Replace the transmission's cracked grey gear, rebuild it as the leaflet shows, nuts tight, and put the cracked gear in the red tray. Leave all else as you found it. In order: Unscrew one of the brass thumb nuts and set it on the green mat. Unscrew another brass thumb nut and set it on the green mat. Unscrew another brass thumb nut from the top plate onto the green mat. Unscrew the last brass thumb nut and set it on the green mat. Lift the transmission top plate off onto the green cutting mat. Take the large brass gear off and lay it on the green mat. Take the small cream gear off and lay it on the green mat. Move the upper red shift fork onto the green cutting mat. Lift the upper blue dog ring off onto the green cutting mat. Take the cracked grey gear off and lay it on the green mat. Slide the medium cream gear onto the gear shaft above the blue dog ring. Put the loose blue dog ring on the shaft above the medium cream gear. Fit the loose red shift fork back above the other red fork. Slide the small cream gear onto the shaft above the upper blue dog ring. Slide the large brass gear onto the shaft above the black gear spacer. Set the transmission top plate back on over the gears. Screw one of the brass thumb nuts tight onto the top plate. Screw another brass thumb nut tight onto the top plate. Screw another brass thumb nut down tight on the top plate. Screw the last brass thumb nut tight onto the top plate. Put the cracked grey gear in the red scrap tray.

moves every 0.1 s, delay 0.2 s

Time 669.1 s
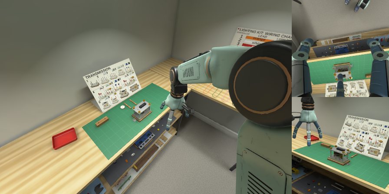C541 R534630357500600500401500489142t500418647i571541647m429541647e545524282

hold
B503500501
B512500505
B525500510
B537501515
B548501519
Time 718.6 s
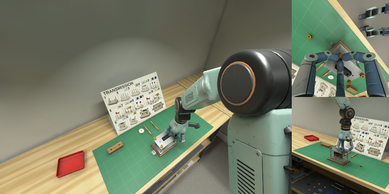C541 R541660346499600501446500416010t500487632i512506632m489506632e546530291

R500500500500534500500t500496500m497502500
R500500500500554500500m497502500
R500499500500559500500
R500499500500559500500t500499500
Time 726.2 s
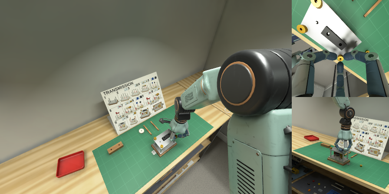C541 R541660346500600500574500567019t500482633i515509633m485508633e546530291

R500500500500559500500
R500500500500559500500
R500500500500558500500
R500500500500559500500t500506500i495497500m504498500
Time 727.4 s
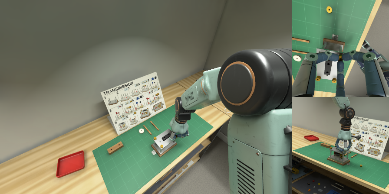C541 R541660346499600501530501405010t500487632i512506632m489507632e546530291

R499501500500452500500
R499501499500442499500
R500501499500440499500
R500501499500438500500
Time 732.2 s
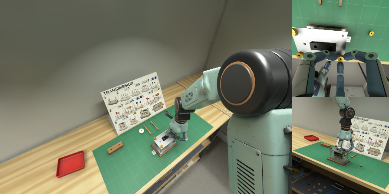C541 R541660346499600500600500506019t500483632i515508632m485508633e546530291

R500500500500560500500
R500501500500560500500
R500502500500555500500t500505500i496498500m504498500
R500502500500535500500
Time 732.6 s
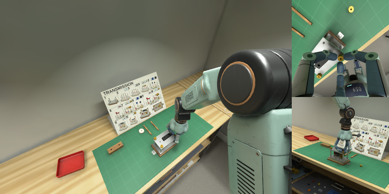C541 R541660346499600501567501426019t500483632i515508632m485508633e546530291

Ri496498500m504498500
R500500499500502500500t500499500i500501500
Rt500501499i497498498m503498498
Rt500504497i494496495m506497495
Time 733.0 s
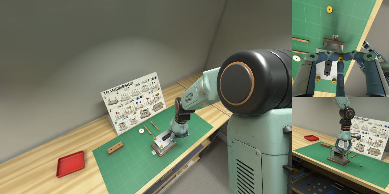C541 R541660346499600501530501405012t500486633i513507633m488507633e546530291

Rm505497496
Ri495497497
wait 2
R500500500500475500500
R500500500500450500500
R500500500500442500500
R500500500500440500500t500505497i494496496m505497497
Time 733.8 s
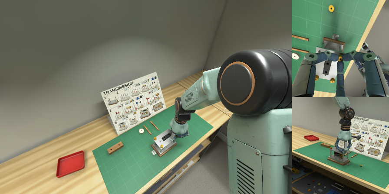C541 R541660345499600501545501410010t500487632i512507632m489506632e546530291

R500500500500441500500i493495495m506497496
R499500500500441500500m506496496
R499500500501440500500t500505497
R500500500501441500500i493494495
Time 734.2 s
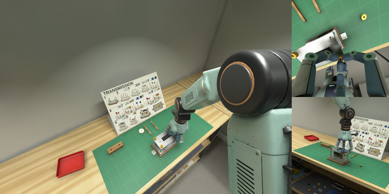C541 R541660345499600500594501466010t500487632i512507632m489506632e546530291

R499500500500441500500
R499500500500440500500
R499500500500441500500
R499500500500441500500
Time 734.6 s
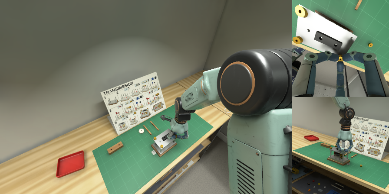C541 R541660346500600501585500553010t500487632i512507632m489506632e546530291

R499500500500441500500
R499500500500441500500i495493495
R499500500500441500500
R500500500500442500500
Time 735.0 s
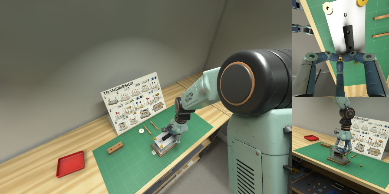C541 R541660346499600501500499600010t500487632i511507632m488506632e546530291

R500500500500441500500i495494496m508498495
R500500500500441500500
R500500500501440500500
R500500499501440500500
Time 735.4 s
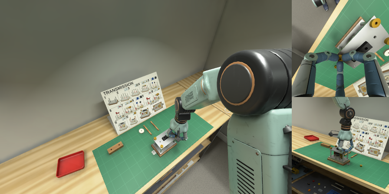C541 R541660346499600500430499571010t500487632i512506632m488506632e546530291

R500500499500440500500
R500500500500440500500
R500500500500441500500
R500500500501440500500i493496495m506496496
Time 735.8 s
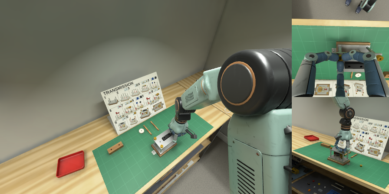C541 R541660346499600501403499478010t500487632i512505632m489506632e546530291

R500500500501441500500
R500500500500444500500
R500500500500465499500
R500500500500488500500
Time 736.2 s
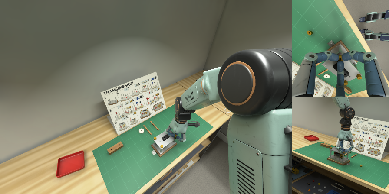C541 R541660346499600501456500410010t500487632i512505632m489506632e546530291

Ri494497497m505496497
R500500500500500500500t500504497i496498497m503497497
hold
hold
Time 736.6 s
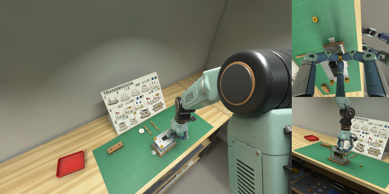C541 R541660346499600500486500401010t500487632i512505632m489506632e546530291

R500494500
R500488500500503500500
R502487501500519500500
R506490504500536500500
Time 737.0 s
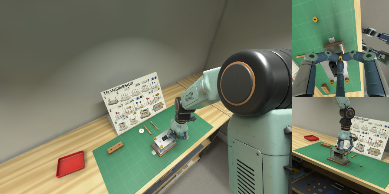C541 R541660345499600500486500401010t500487632i512506632m489506632e546529290

R511493508500547500500
R515496510500554500500t500505497i494497496m504496497
R518501511500555500500i493497496m505495497
R519505513500554500500t500505496m506495496
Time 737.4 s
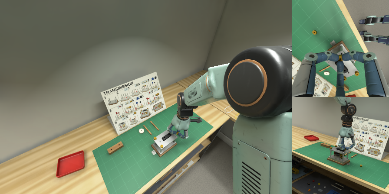C541 R544655347499600501442500418010t500487632i512506632m489506632e548528288

R522512515500555499500
R523517516500556499500
R523522515500556500500
R522524514501555500500
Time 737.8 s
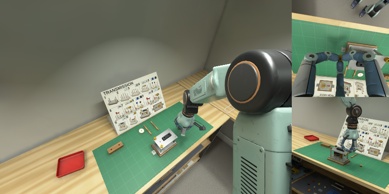C541 R551656352500600501403500477010t500487632i512506632m488506632e551531293

R518524512501555500500
R513522509500555500500
R507523505500556500500
R504524502501555500500
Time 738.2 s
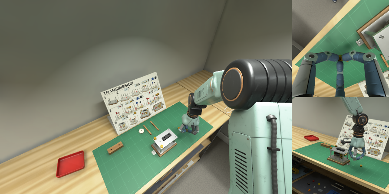C541 R562667359500600501425500566010t500487632i512506632m488506632e555539301

R502522500501551500500
R500518500500543500500
R500515500500527500500
R500510500
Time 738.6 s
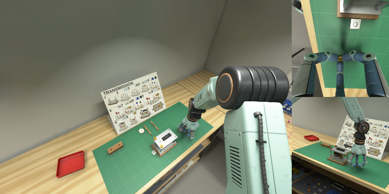C541 R564676360500600501486499599010t500487632i512506632m488506632e557546307

R500505500t500505497i495497496m505496496
Rt500504497i496497497m504497497
Rm505497497
Rt500505497i495497497m506496496
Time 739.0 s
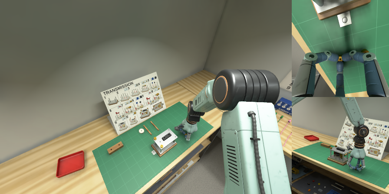C541 R564681360500600501519499598010t500487632i512506632m488506632e557548309

R500500500500500501500t500504497i496497497m505497497
Rt500501499i499499499m502499499
Rt500499500i501501500m499501500
Rt500497500i503502500m497502500
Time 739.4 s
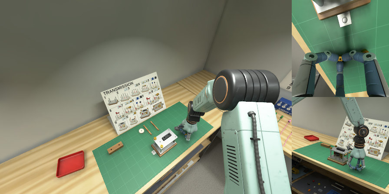C541 R564681360500600501519499598010t500487632i512506632m488506632e557548309

Rt500497500
hold
hold
Rt500499500m499501500
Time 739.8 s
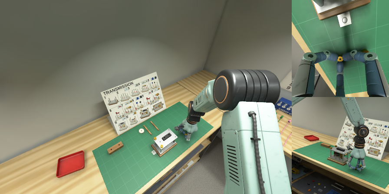C541 R564681360499600501519499598015t500484632i514507632m486507632e557548309

Rt500499501i501501501
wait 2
R500490500
R499479500500503500500
R497470498500518500500
R494466495500535500500
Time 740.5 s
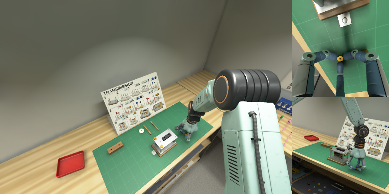C541 R564681360499600501519500598019t500482633i515508633m485508632e557547308

R486467490500544500500
R478468485499547500500
R471473481499548500500
R468479478499547500500
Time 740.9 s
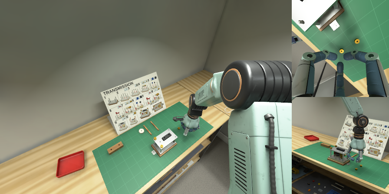C541 R561666358499600502559499581019t500482633i515508633m485508632e555538300

R462486474500548500500
R458492472500547500500
R456496471500547501500
R456499471500548501500
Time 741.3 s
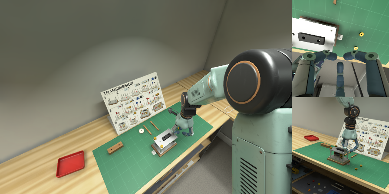C541 R546656349500600501598499522019t500482633i515508633m485508632e548529290

R461500473499549501500
R467501478499548501500
R476504483499546501500
R483507489500541501500
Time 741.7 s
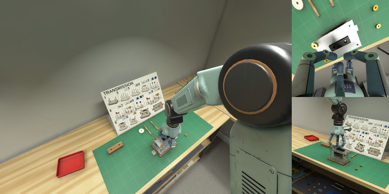C541 R528655336500600501588500453019t500482633i515508633m485508632e542525283

R491511494500526501500
R497513498t500505500i495498500m504498501
R500510500
Rt500505500i495498500m504498500
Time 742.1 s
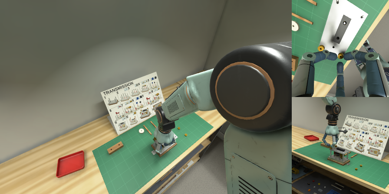C541 R520658331500600501549501413019t500482633i515508633m485508632e538525283

R500500500t500505500i500500499m505498500
Rt500501499i498498498m503499498
Rt500502497i495497496m505497496
hold
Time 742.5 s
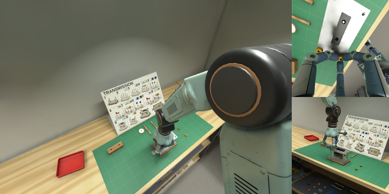C541 R520661331499600501548501412011t500488634i512507633m488507634e538526284

Rm504498497
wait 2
R500500500500475500500
R500500500500450500500
R500500500500441500500
R500500500500442500500t500502499
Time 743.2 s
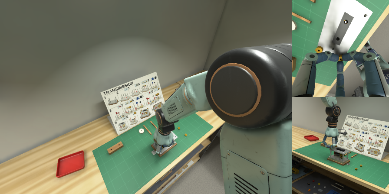C541 R520661331499600501560501420010t500488632i512507632m488506633e538526284

R500500500500440500500
R500500501500441500500m505499497
R500500501500440500500
R500500501500441500500m506499496
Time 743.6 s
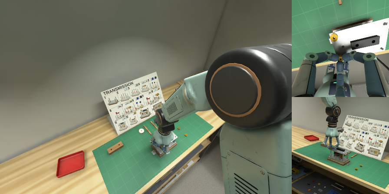C541 R520661331499600500600501495010t500488632i511507632m488506633e538526284

R500500501500440500500t500503499i495497497m507498496
R500500501500441500500
R500500501500441500500t500504498i494496496m508498495
R500501501500440500500t500505497i493496495m509497494
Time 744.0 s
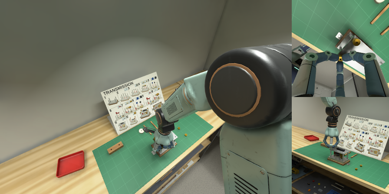C541 R520661331500600500565500576010t500487632i511507632m488506633e538526284

R499501501500441500500
R499501501500441500500
R499500501500440500500
R499500501500439500500
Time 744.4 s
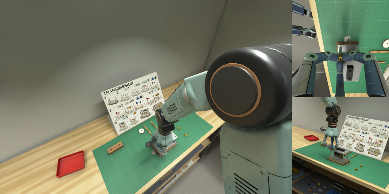C541 R520661331500600500482500598010t500487632i511507632m488506633e538526284

R499501501500440500500
R499501501500441500500
R499500501500441500500
R499500501500440500500
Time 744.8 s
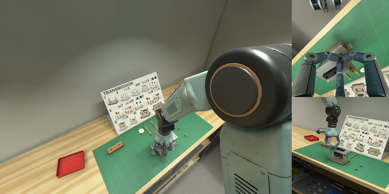C541 R520661331500600500411500546010t500487632i511506632m488506632e537526284

R499501501500441500500
R499501501500441500500
R499500501500441500500
R499500501500440500500t500504498i494496496m507498496
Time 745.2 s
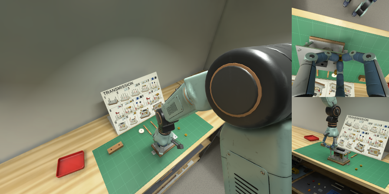C541 R520661331500600500408500460010t500487632i511506632m488506632e538526284

R499501500500440500500t500501500i498499499m502499499
R499501500500449500500t500499500i501500500m499500500
R499501500500491500500t500496500i503502500m497502500
R499501500500535500500m497502500
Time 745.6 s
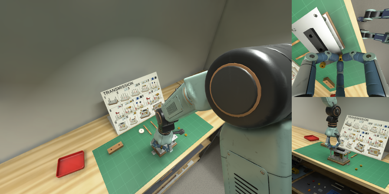C541 R520661331500600500475500403010t500487632i512507632m488506632e538526284

R500500500500555500500
R500500500500559500500i501501500
R500500500500559500500m499501500
R500500500500560500500t500499500
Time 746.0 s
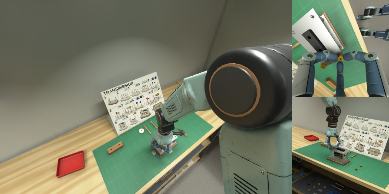C541 R520661331500600500448500414017t500484632i514508632m486507633e538526284

R500500500500560500500
R500500500500560500500
R500500500500560500500
R500500500500559500500
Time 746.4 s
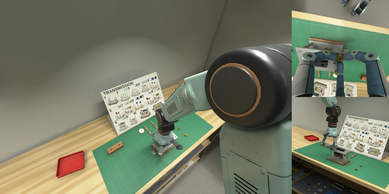C541 R520661331500600500401500486018t500483632i515509632m485508633e538526284

R500500500500560500500
R500500500500559500500
R500500500500560500500
R500500500500559500500
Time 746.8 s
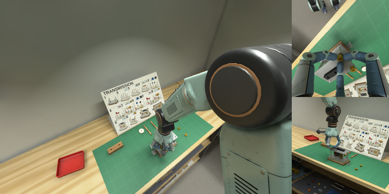C541 R520661331500600500421499561019t500483632i515509632m485508633e538526284

R500500500500559500500
R500500500500560500500
R500500500500559500500
R500500500500560500500
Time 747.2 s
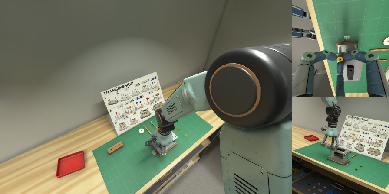C541 R520661331500600500510500600019t500483632i515509632m485508633e538526284

R500500500501558500500
R500500500501559500500
R500499500500559500500
R500499500500559500500
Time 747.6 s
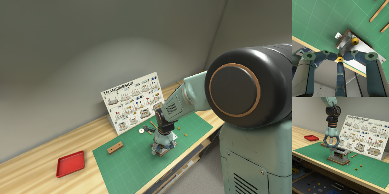C541 R520661331500600501584500555019t500483632i515509632m485508633e538526284

R500500500500560500500
R500500500500560500500t500505500i496498500m505498500
R500500500500560500500
R500500500500556500500i496498500
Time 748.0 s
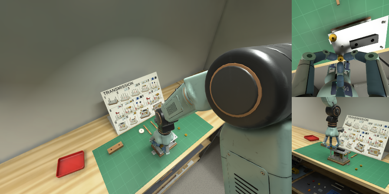C541 R520660331500600500595500469019t500483632i515509632m485508633e538526284

R500500500500534500500t500504501i496497500m500499500
R500501500500512500500t500500499i498499499m502498499
Rt500502498i495498496m505496496
hold
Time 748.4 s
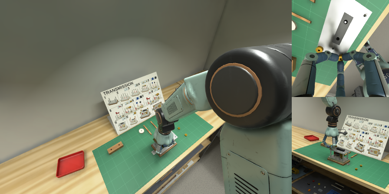C541 R520660331500600500552500414011t500487632i512506633m488507633e538526284

R499501500500495500500m505497497
R499500500500475500500i495499497
R500500500500453500500
R500501500500442500500
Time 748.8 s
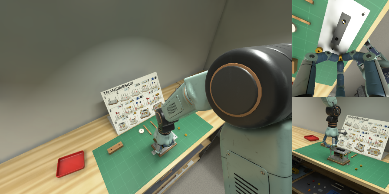C541 R520660331499600500550500413010t500487632i512506632m489507632e538526284

R500501500500440500500
R500501500500441500500i495497497
R500501501500441500500i494497496m507498496
R500501501500440500500t500503498i493496495
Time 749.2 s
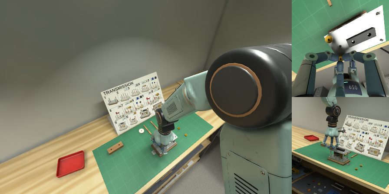C541 R520660331500600500597500474010t500487631i512507632m488506633e538526284

R500501501500441500500t500504498m509497495
R500501501500441500500
R500501501500440501500
R499501501500440501500i492496495
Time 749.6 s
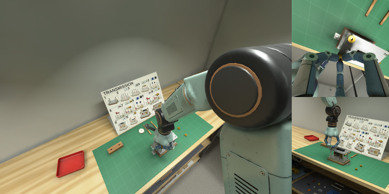C541 R520660331500600500587500550010t500487631i511507632m488506633e538526284

R499501501500441500500
R499501501500440500500
R499501501500441500500
R499501501500440500500m510498494
